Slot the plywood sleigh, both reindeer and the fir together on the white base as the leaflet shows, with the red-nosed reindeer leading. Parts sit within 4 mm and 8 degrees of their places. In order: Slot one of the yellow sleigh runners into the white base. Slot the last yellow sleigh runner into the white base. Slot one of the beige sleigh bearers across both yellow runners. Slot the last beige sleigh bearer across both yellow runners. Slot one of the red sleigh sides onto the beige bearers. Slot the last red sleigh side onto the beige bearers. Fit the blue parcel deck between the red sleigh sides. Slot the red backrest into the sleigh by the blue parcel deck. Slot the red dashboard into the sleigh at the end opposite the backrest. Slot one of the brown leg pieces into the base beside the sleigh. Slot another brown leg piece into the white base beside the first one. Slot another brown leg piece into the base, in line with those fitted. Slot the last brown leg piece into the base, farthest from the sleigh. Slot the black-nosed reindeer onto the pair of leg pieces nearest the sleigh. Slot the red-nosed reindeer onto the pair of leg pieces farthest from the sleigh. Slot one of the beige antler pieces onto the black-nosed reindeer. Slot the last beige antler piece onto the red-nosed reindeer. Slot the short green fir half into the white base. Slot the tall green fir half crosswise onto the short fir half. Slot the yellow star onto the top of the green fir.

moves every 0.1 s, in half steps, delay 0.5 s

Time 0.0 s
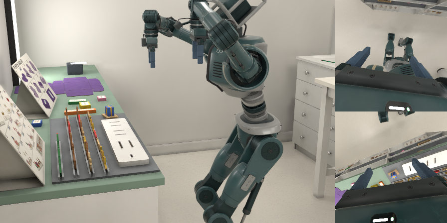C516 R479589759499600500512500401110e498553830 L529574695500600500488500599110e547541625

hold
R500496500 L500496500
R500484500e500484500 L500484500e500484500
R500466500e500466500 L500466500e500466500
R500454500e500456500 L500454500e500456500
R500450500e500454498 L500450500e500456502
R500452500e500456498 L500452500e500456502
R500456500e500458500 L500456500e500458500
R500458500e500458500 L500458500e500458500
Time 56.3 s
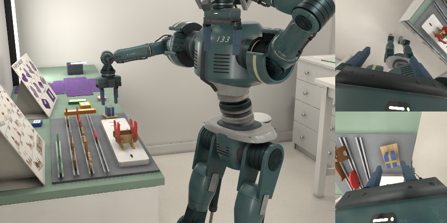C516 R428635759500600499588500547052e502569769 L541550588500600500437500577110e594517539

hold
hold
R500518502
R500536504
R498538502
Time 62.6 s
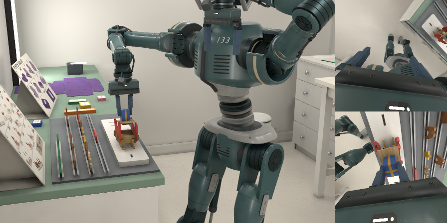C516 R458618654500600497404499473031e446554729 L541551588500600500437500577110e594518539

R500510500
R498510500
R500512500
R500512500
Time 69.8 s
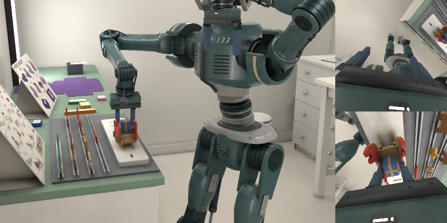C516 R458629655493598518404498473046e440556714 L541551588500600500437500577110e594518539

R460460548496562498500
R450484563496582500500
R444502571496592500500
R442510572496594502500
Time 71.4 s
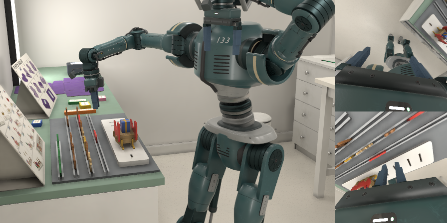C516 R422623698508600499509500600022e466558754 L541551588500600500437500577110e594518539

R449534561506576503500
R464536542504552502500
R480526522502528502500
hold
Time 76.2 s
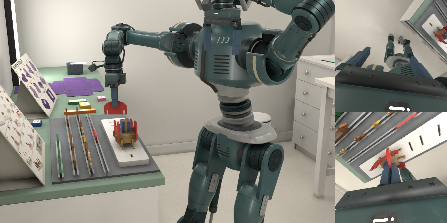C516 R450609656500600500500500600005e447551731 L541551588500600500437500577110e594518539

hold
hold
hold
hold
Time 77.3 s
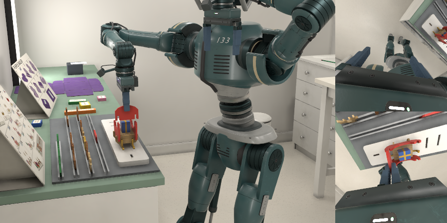C516 R461610642500600500474500596005e440549715 L541551588500600500437500577110e594518539

R500512500
R500512500
R500510500
R500510500
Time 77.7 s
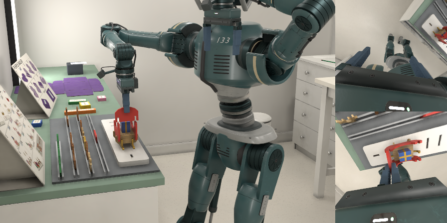C516 R461612642500600499474501596005e440550715 L541551588500600500437500577110e594518539

R500512500
R500512500
R500512500
R500512500
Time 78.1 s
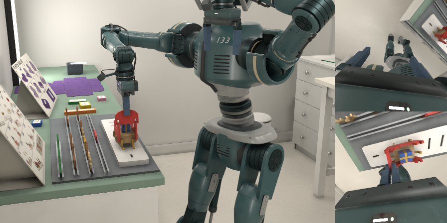C516 R461615642500600499474501596005e440551715 L541551588500600500437500577110e594518539

R500510500
R500510500
R500512500
R500510500
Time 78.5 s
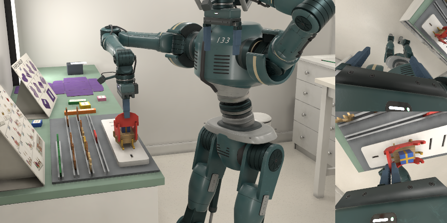C516 R461617642500600499474501596005e440552714 L541551588500600500437500577110e594518539

hold
hold
R500500500
hold
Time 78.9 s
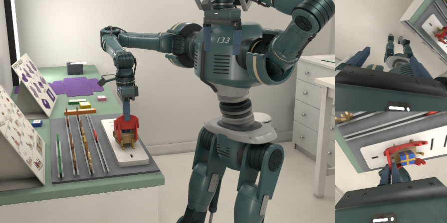C516 R461620642500600499474501596005e440553714 L541551588500600500437500577110e594518539

R500500500500500500517
hold
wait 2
R500488500
R500464500e502480502
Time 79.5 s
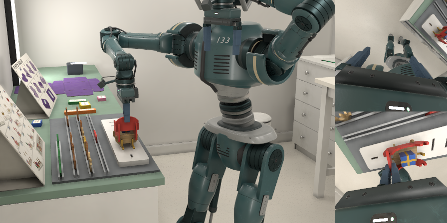C516 R461621642500600499474501596005e440554714 L541551588500600500437500577110e594518539

R493448509500490500500
R476448524500470500500
R456472544500448500500
R438510564500426500500
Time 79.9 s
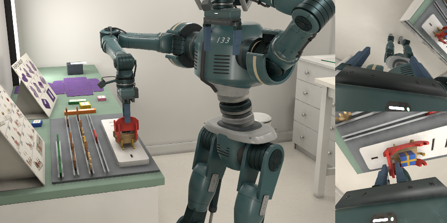C516 R461621642500600499474501596022e440554714 L541551588500600500437500577110e594518539

R427542575500412500500
R425556577500408500500
R427562575500408500500
R428564573500410502500
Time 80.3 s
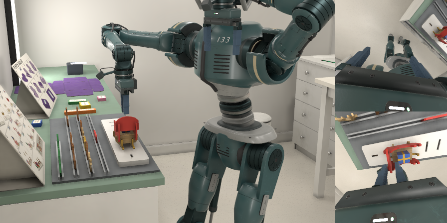C516 R459612644500600499464501593022e441550718 L541551588500600500437500577110e594518539

R428568573498412502500
R434570568498418502500
R445566557500432502500
R463556538500454502500
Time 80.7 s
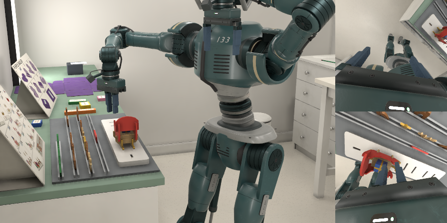C516 R444618660501600500418501557022e449555735 L541551589500600500437500577110e594518539

R482538518500474500500
R493518507
hold
hold
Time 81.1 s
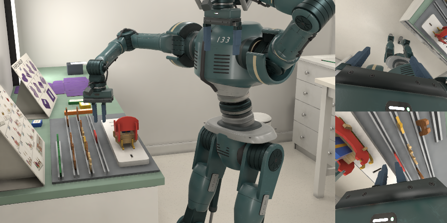C516 R429633675500600500400500496022e455558743 L541551589500600500437500577110e594518539

hold
hold
R500514500
R500530500
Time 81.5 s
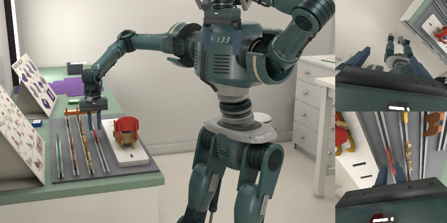C516 R424641681500600500404500473022e455559744 L541551588500600500437500577110e594518539

R500534500
R500526500
R500514500
Re496494498
hold
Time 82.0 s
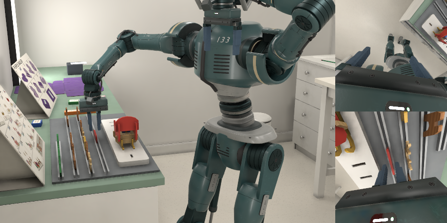C516 R424642681500600500404500474022e455560743 L541551588500600500437500577110e594518539

R500500498500500500478
hold
R500500500
hold
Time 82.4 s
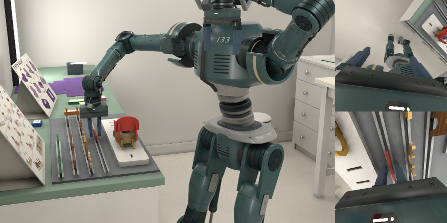C516 R424648681500600500404500474022e454561742 L541551588500600500437500577110e594518539

hold
hold
hold
hold
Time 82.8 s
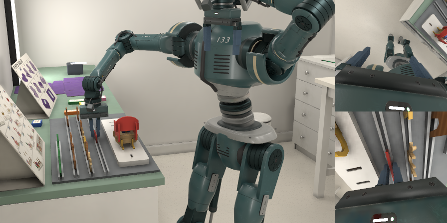C516 R424648681500600500404500474008e453560741 L541551588500600500437500577110e594518539

R500478500
R502456500500502500500
R510442495500514500500
R521440490500530500500
R536438481500554500500
R552440473502576500500
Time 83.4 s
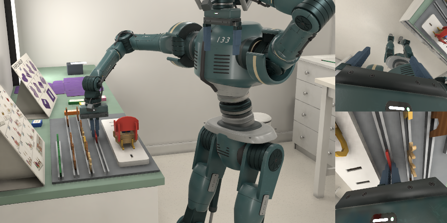C516 R424648681500600500404500474005e453560741 L541551588500600500437500577110e594518539

R560444470502586500500
R560452470500586500500
R560456472500588498500
R560460472502588498500
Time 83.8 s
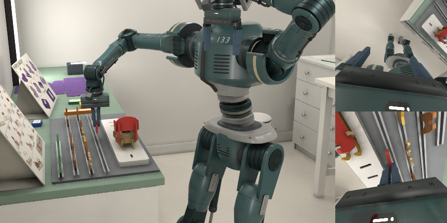C516 R427635679500600500401500489005e456559745 L541551588500600500437500577110e594518539

R560466470502588498500
R556476471500586500500e482488480 Le502500500
R546498478500568500500
R531514485500546500500
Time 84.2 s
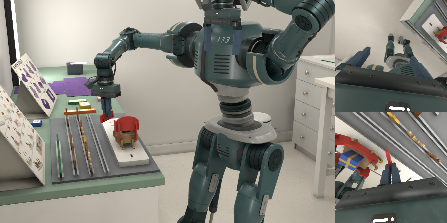C516 R439624673499600500413499550005e457558746 L541551588500600500437500577110e594518539

R515516493500526498500
R504506498
hold
hold
